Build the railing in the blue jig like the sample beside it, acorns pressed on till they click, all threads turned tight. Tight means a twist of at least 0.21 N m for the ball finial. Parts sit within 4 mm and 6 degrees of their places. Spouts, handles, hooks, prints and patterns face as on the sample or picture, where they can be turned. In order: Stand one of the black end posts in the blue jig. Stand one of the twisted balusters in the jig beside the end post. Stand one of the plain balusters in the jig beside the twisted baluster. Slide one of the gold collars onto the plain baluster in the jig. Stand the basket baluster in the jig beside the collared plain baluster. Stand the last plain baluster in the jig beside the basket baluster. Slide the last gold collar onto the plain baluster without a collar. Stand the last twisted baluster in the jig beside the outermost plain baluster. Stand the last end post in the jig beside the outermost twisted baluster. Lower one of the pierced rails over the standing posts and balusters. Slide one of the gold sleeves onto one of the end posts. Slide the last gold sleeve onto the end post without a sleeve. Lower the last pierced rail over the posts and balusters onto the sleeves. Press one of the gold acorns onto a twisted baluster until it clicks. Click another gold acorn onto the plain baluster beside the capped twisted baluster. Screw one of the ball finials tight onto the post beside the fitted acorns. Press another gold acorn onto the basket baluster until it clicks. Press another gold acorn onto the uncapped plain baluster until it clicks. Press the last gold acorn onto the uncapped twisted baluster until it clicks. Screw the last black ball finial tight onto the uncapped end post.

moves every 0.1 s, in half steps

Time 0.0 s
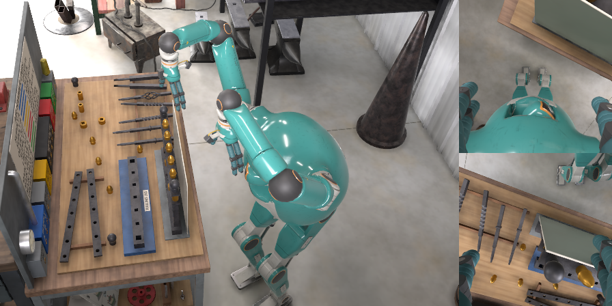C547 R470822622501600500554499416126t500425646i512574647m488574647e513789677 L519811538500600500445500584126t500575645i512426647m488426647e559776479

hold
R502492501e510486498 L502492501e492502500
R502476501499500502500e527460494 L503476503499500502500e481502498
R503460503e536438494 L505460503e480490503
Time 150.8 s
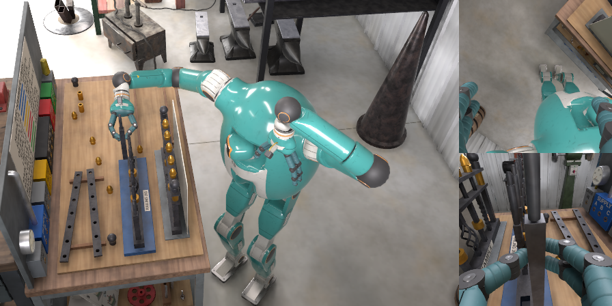C547 R426849593511536407401499488011t500486643i512514646m488514645e472858692 L557793511500600500423500564126t500575645i512426647m488426647e620769488

R512502503498500500500
R524506504496500500500
R528508504494500500500e529512510
R526508504494500500500
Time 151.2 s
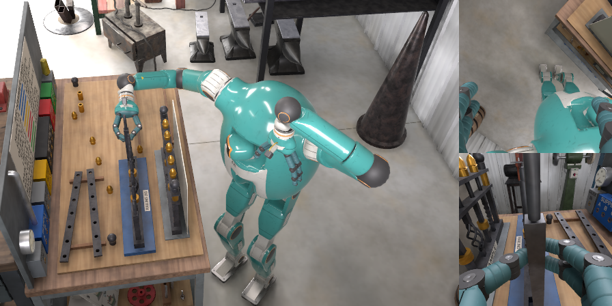C547 R431851594511533406401499488011t500486643i512514646m488514645e476860694 L557793511500600500423500564126t500575645i512426647m488426647e620769488

R516508503
R506510502
R500510500
R500512500
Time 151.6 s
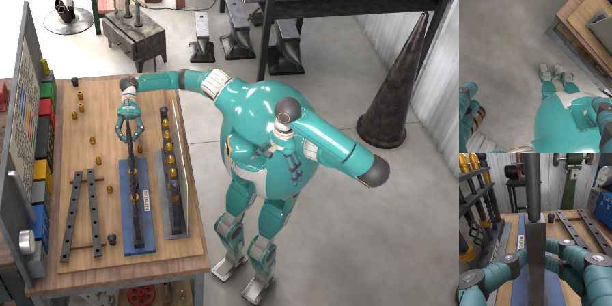C547 R432853594511532406401499488011t500486643i512514646m488514645e479862694 L557793511500600500423500564126t500575645i512426647m488426647e620769488

R500514500
R502518500
R502520500
R500520502
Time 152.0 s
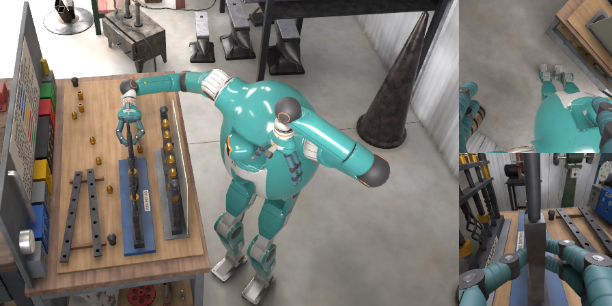C547 R433858594511532406401499488011t500486643i512514646m488514645e481864694 L557793511500600500423500564126t500575645i512426647m488426647e620769488

R500516502
R500512500
R500506500
hold
hold
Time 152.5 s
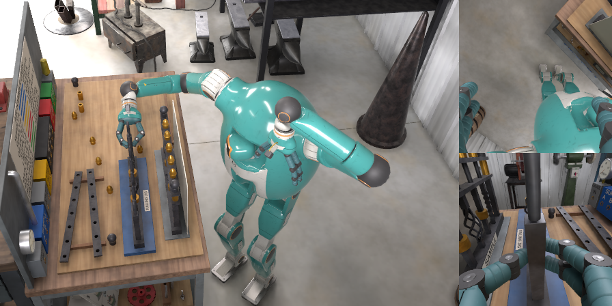C547 R432860594511532406401499488011t500486643i512514646m488514645e482865693 L557793511500600500423500564126t500575645i512426647m488426647e620769488

R502502500t500520490i500481492m500481492
Rt500499500i500499500m500499500
R500502500t500499500i500501500m500501500
Rt500498500i500503500m500503500
hold
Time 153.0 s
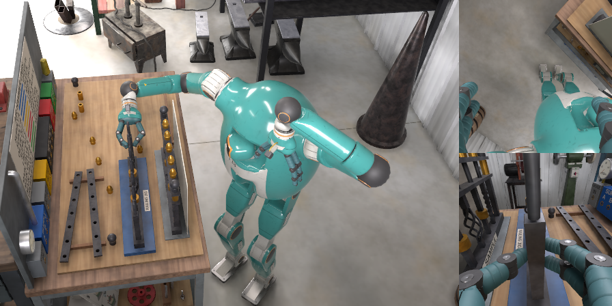C547 R432860594511532406401499488016t500484644i512517646m488517646e482865693 L557793511500600500423500564126t500575645i512426647m488426647e620769488

Rt500499500
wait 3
Rt500499500i500502500m500502500
Rt500498501
Rt500497501i500503500
Rt500497501m500502500
Rm500501501
Rt500498501m500501501
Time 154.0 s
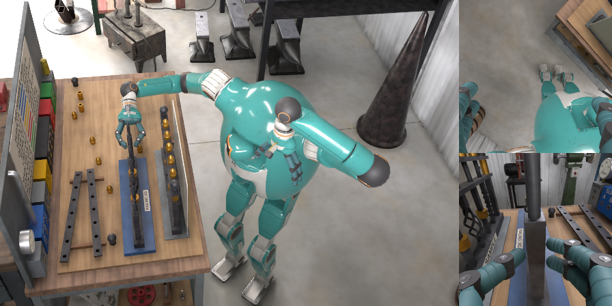C547 R432860594511532406401499488023t500480645i512520646m488520646e482866693 L557793511500600500423500564126t500575645i512426647m488426647e620769488

R500498502t500490501i500509501m500509501
R499496508t500482500i500517500m500517500
R499494518t500482500i500517500m500518500
R496494528i500512500
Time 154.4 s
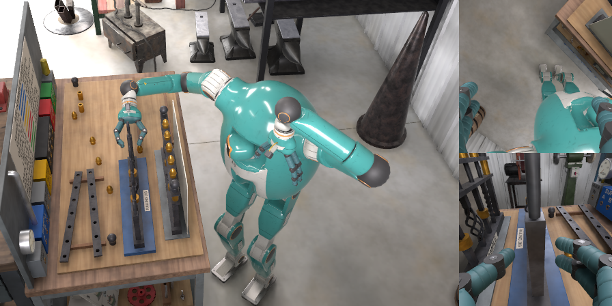C547 R432859596511532406401499488052t500464645i512534647m488534647e482865694 L557793511500600500423500564126t500575645i512426647m488426647e620769488

R490492531504500500500t500495500
R482492529510500501500
R473492516518498501500
R464498503526498504500
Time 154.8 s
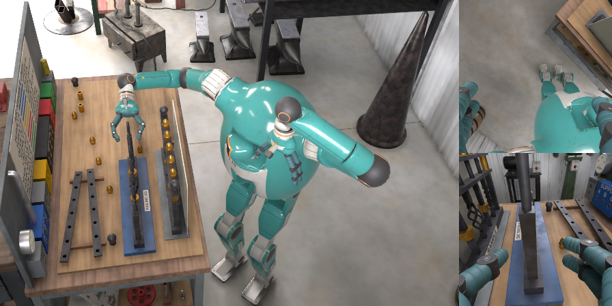C547 R429858602512539409401499487062t500460645i512539647m488539647e480860696 L558793511500600500423500564126t500575645i512426647m488426647e620769488

R458500493532498506500
R457502489534498507500
R453502486534498507500
R455502487534498507500
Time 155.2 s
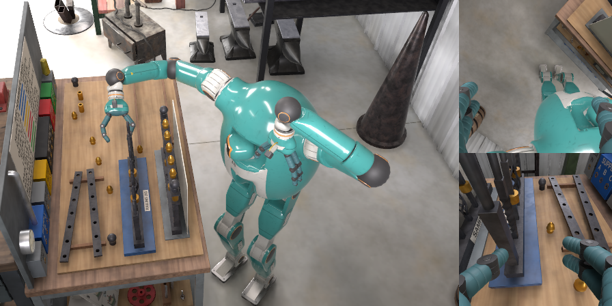C547 R419859600511560421401498485063t500460645i512539647m488539647e465846694 L557793511500600500423500564126t500575645i512426647m488426647e620769488

R455502485536498507500
R455502485536498507500
R455504487536498507500
R455504485534498507500
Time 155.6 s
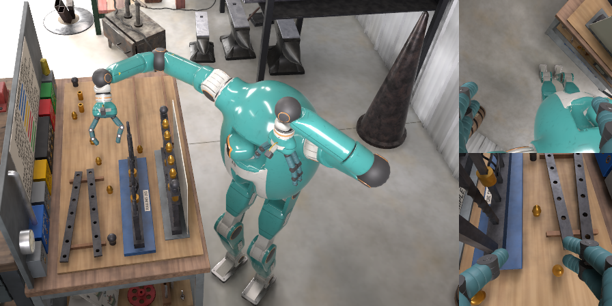C547 R410860597509578438402497482063t500460645i512539647m488539647e452830687 L557793511500600500423500564126t500575645i512426647m488426647e620769488

R457502485532498506500e456412450
R459502487532498506500e462414447 Le498502498
R463504489530498506500e466442447 Le500502498
R467500491526498506500e470478452 Le502500500
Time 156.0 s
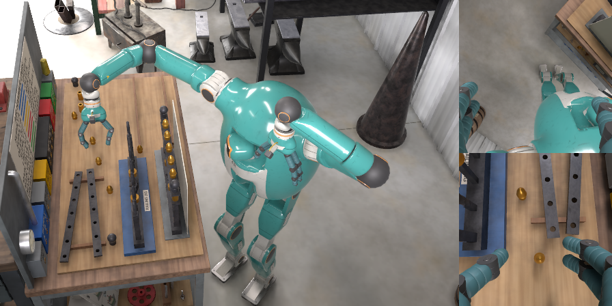C547 R400861595506592461402498480063t500460645i512539647m488539647e443813676 L558793511500600500423500564126t500575645i512426647m488426647e620769488

R471504492522498504500e472512452
R477504492516500503500
R485500493512500503500
R494500496
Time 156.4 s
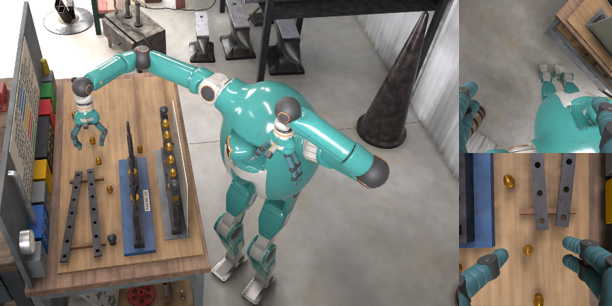C547 R394862594504596474402498479063t500460645i512539647m488539647e438815667 L557793511500600500423500564126t500575645i512426647m488426647e619769488

R500502498502500500500
R500502500
hold
hold
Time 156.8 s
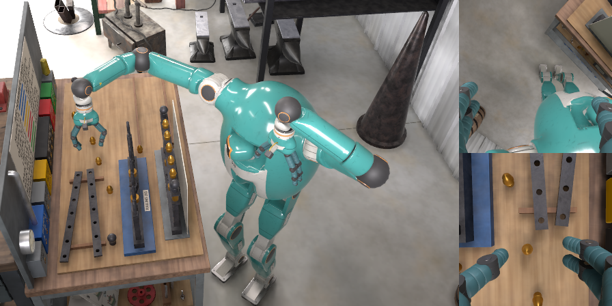C547 R394862593504597475402498479063t500460645i512539647m488539647e438816667 L557793511500600500423500564126t500575645i512426647m488426647e619769488

Re502480500
Re504460500
Re506456500 Le498500500
Re504468498
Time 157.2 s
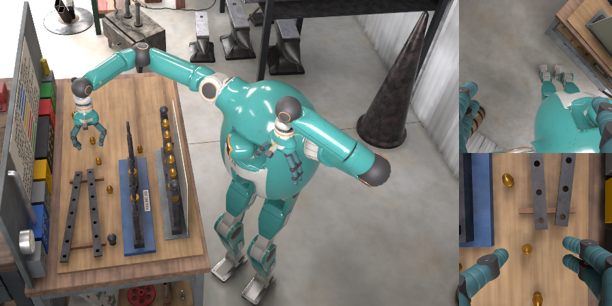C547 R394862593504597475402498479063t500460645i512539647m488539647e438810667 L558793511500600500423500564126t500575645i512426647m488426647e620769489

Re502466498
Re504468498
Re502474496
R500498500e502478496
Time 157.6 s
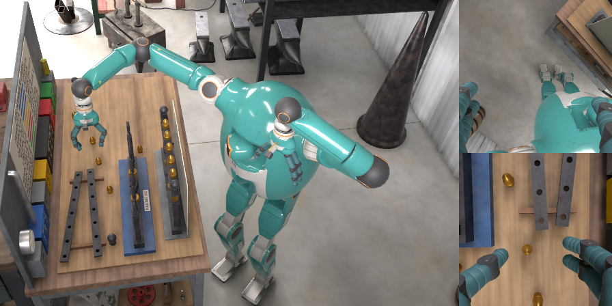C547 R394863593504597475402498479063t500460645i512539647m488539647e439803666 L557793511500600500423500564126t500575645i512426647m488426647e619769488

Re502480496
hold
Re502486498
hold
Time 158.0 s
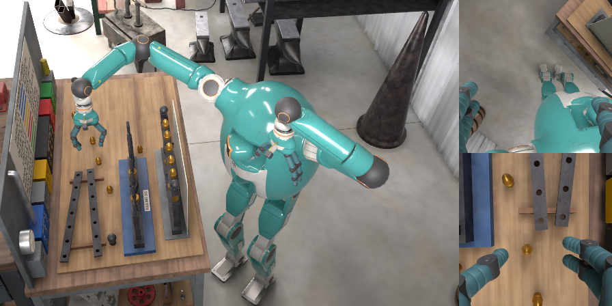C547 R394862593504597475402498479063t500460645i512539647m488539647e440800666 L557793511500600500423500564126t500575645i512426647m488426647e619769488

Re500484494
hold
Re502486496
hold
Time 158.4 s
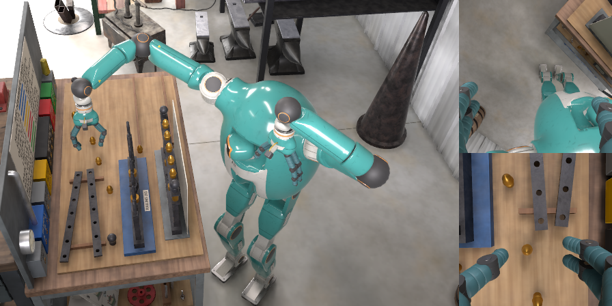C547 R394862593504597475402498479063t500460645i512539647m488539647e440797665 L557793511500600500423500564126t500575645i512426647m488426647e620769488

Re504488498
hold
Re502490496
R500502502502498500500
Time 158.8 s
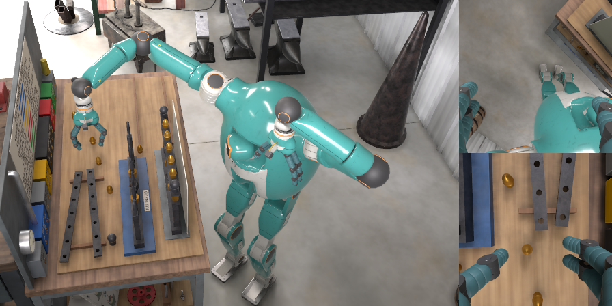C547 R394862593504597474402498479063t500460645i512539647m488539647e440795664 L557793511500600500423500564126t500575645i512426647m488426647e620769488

Re504488496
R500502500500500500500
R500498498e504488496
Re504486496
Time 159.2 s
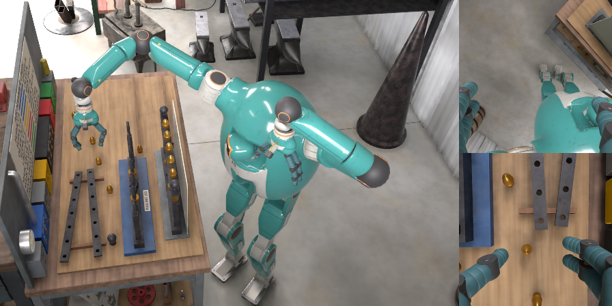C547 R394862593504597475402498479063t500460645i512539647m488539647e441793663 L557793511500600500423500564126t500575645i512426647m488426647e620769488

hold
Re502492496
hold
hold
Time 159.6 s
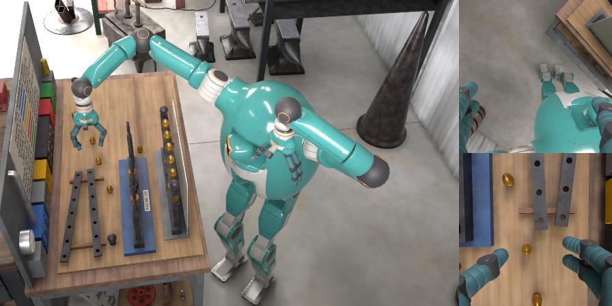C547 R394862593504597475402498478063t500460645i512539647m488539647e441791663 L557793511500600500423500564126t500575645i512426647m488426647e619769488

hold
R503502488498496500500
R504506472496492502500
R508512446496486502500
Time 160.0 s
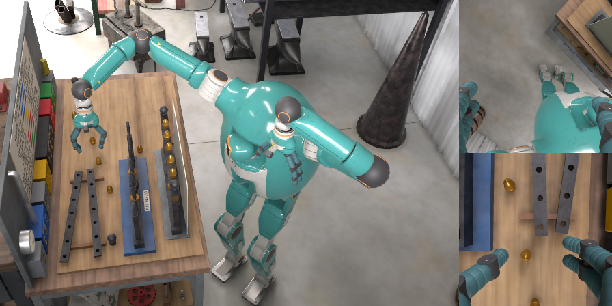C547 R395863589504596473403497475063t500460645i512539647m488539647e440791661 L557793511500600500423500564126t500575645i512426647m488426647e619769488

R512516423496482504500
R515520405500486504500e476488426
R516522397506494502500e475486404
R516522391514502503500e479486384
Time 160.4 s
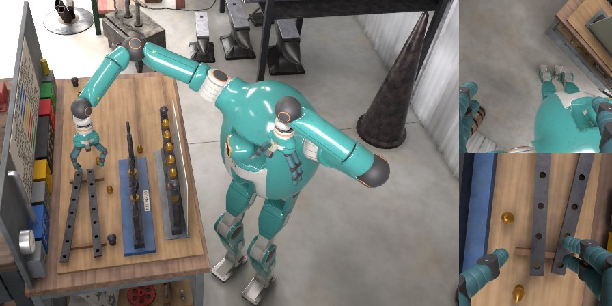C547 R398867571505596474406496467063t500460645i512539647m488539647e435788645 L557793511500600500423500564126t500575645i512426647m488426647e620769488

R516524391522508504500
R516520393522510504500
R516522397522512504500
R515526413520510504500
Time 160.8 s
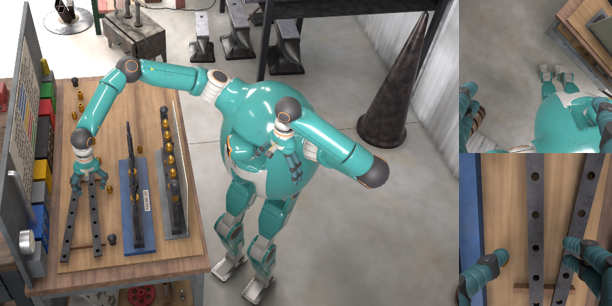C547 R402873546501600493403499474063t500460645i512539647m488539647e434789616 L557793511500600500423500564126t500575645i512426647m488426647e619769488

R511526431516506503500
R507522458510504503500
R504516480
R500508496
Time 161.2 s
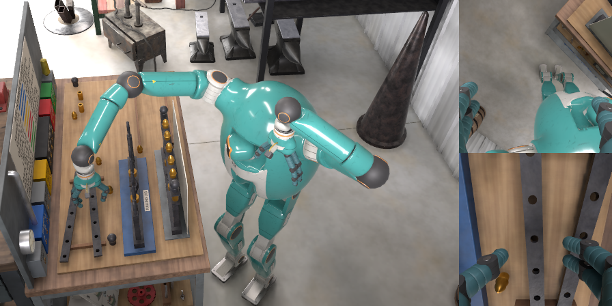C547 R403877538499600499403499476063t500460645i512539647m488539647e436793601 L557793510500600500423500564126t500575645i512426647m488426647e619769488

hold
hold
hold
R500524500502502498500t500508500i500492500m500492500
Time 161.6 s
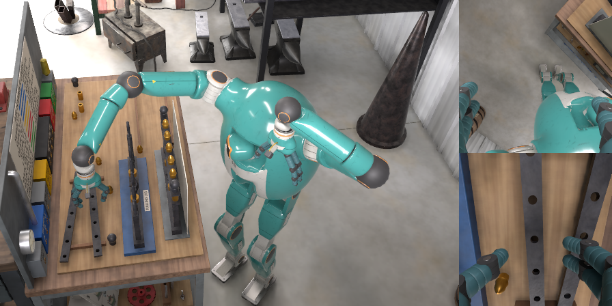C547 R403878538499600499403499476062t500460645i512539647m488539647e436794601 L557793511500600500423500564126t500575645i512426647m488426647e619769488

R502548500502502496500t500512500i500488500m500488500
R502556500t500512500i500488500m500488500
R500546498t500512500i500488500m500488500e501520488
R502532500t500512500i500487500m500487500
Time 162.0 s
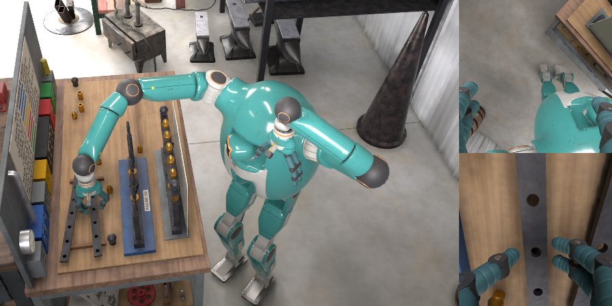C547 R403889538501600500403501477034t500474646i512525647m488525647e436799598 L557793511500600500423500564126t500575645i512426647m488426647e619769488

R500516500t500505499i500495499m500495499
R500508500t500520492i500484494m500484494
Rt500532482i500474488m500474488
Rt500539476i500468485m500468485
